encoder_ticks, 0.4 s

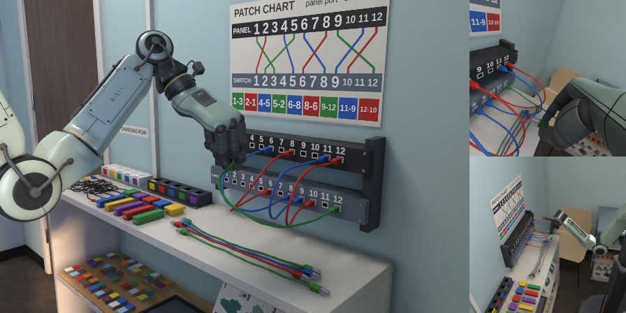R joints -75 15 119 -40 -111 72, 327 452 234, 8 28 -96, 97 -25 1, 1, tips 19 43 148, 22 71 150, 8 54 76, -14 52 67. Torso joints 704. Base. Camera 698 -254 411, -45 87 -20, 89 45 0
1194,2221,3404,1589,781,2866,1,19,43,148,22,71,150,8,54,76,-14,52,67,704,0,0,2048

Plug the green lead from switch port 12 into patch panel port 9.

1230,2335,3249,1614,768,2884,0,21,47,147,22,66,148,8,54,77,-14,52,68,704,0,0,2048
